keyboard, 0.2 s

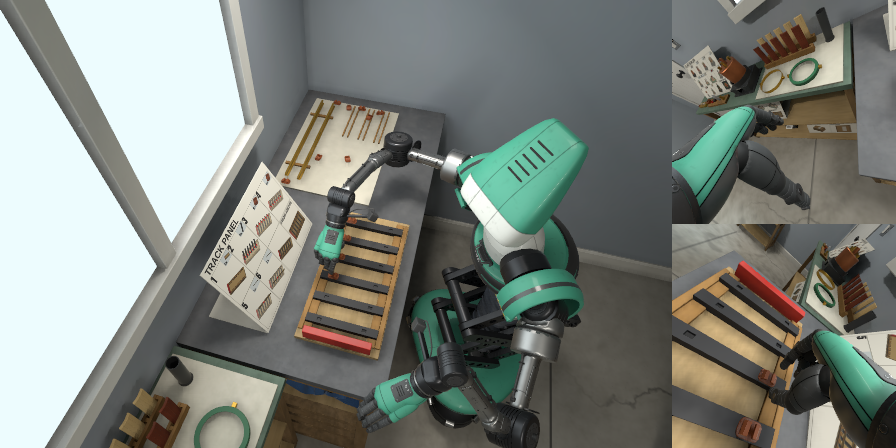R -9 1163 720, -2 100 -4, -31 -4 -95, 16, tips 16 25 125, 15 69 125, 7 43 71, -10 41 62, -22 39 56. L 110 1020 278, -1 100 1, 95 1 30, 96, tips 15 12 123, 21 -106 124, 4 -106 125, -13 -107 122, -28 -104 102. Base. Camera 2046, 0 80 60, 100 0 0

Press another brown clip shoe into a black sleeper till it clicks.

R> d8 r12 w43 i1 e5 x1 ring 0 0 1 little 1 0 1
